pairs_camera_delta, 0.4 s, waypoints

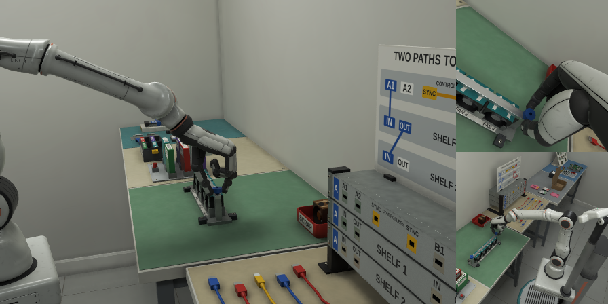R -29 98 1321, 8 96 27, 97 -14 21, 8, tips 19 45 176, 24 86 178, 9 62 100, -14 58 89, -30 57 80. Base. Camera 530, -4 -97 -25

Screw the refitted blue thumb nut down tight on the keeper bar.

position x=+0 y=-1 z=+0 grip=+7 thumb thumb_x=-1 thumb_y=-4 thumb_z=+0 index index_x=+2 index_y=+5 index_z=+0 middle middle_x=+0 middle_y=+0 middle_z=-1 ring ring_x=+0 ring_y=+0 ring_z=+0 little little_x=+0 little_y=+0 little_z=+0 | base forward=+0 left=+0 turn_left=+0.0
